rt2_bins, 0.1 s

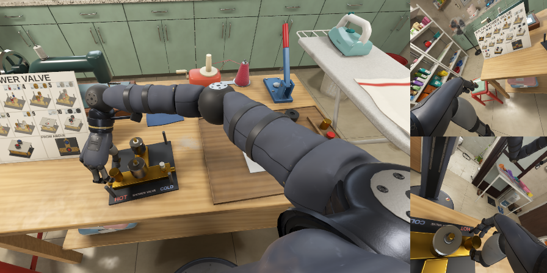R 508 59 83, 0 0 -100, -74 67 0, 33, tips 15 23 124, 24 71 126, 6 70 125, -10 40 66, -22 39 60. L 291 466 314, 0 0 -100, -98 -18 0, 96, tips 15 12 123, 21 -106 124, 4 -106 125, -13 -107 122, -28 -104 102. Base. Head -30 50. Camera 117 -38 594, 56 -32 -77, -50 -87 0

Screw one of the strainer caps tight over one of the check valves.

0 128 128 128 128 129 169 168 128 128 128 128 128 128 128 128 128 128 128 128 128 128 128 128 128 128 128 128 128 0 128 128 128 128 128 128 128 128 128 128 128 128 128 128 128 128 128 128 128 128
